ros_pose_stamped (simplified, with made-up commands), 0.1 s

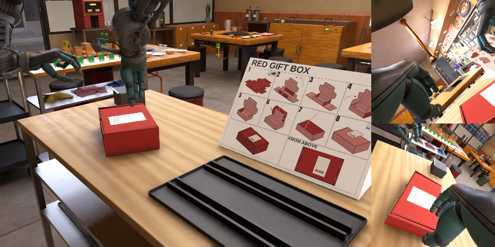R 22 -298 1004, 0 -1 -100, 56 83 -1, 46, tips 15 16 125, 21 77 126, 4 77 125, -13 78 121. L -12 3 1028, 70 -24 -67, -59 32 -74, 24, tips 15 -27 124, 24 -66 125, 6 -66 125, -10 -40 66. Base. Camera -430 -1031 1262, 62 69 -37, 74 -67 -1
right_pose: {position: {x: 0.0217, y: -0.2976, z: 1.0039}, orientation: {x: 0.290, y: 0.957, z: -0.005, w: 0.000}}
right_gripper: {position: 0.0456}
right_thumb: {thumb_x: 0.0148, thumb_y: 0.0164, thumb_z: 0.1246}
right_index: {index_x: 0.0214, index_y: 0.0773, index_z: 0.1257}
right_middle: {middle_x: 0.0042, middle_y: 0.0765, middle_z: 0.1253}
right_ring: {ring_x: -0.0125, ring_y: 0.0776, ring_z: 0.1214}
left_pose: {position: {x: -0.0123, y: 0.0026, z: 1.0276}, orientation: {x: -0.488, y: 0.772, z: -0.317, w: 0.254}}
left_gripper: {position: 0.0236}
left_thumb: {thumb_x: 0.0151, thumb_y: -0.0275, thumb_z: 0.1239}
left_index: {index_x: 0.0236, index_y: -0.0662, index_z: 0.1251}
left_middle: {middle_x: 0.0060, middle_y: -0.0661, middle_z: 0.1249}
left_ring: {ring_x: -0.0101, ring_y: -0.0401, ring_z: 0.0661}
base: {forward: 0.0000, left: 0.0000, turn_left: 0.000}

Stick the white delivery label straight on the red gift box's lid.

right_pose: {position: {x: 0.0113, y: -0.3110, z: 1.0117}, orientation: {x: 0.290, y: 0.957, z: -0.002, w: 0.002}}
right_gripper: {position: 0.0458}
right_thumb: {thumb_x: 0.0148, thumb_y: 0.0164, thumb_z: 0.1244}
right_index: {index_x: 0.0212, index_y: 0.0774, index_z: 0.1255}
right_middle: {middle_x: 0.0037, middle_y: 0.0760, middle_z: 0.1257}
right_ring: {ring_x: -0.0126, ring_y: 0.0778, ring_z: 0.1213}
left_pose: {position: {x: -0.0124, y: 0.0027, z: 1.0275}, orientation: {x: -0.489, y: 0.772, z: -0.316, w: 0.254}}
left_gripper: {position: 0.0237}
left_thumb: {thumb_x: 0.0151, thumb_y: -0.0276, thumb_z: 0.1239}
left_index: {index_x: 0.0236, index_y: -0.0660, index_z: 0.1251}
left_middle: {middle_x: 0.0060, middle_y: -0.0665, middle_z: 0.1249}
left_ring: {ring_x: -0.0101, ring_y: -0.0401, ring_z: 0.0662}
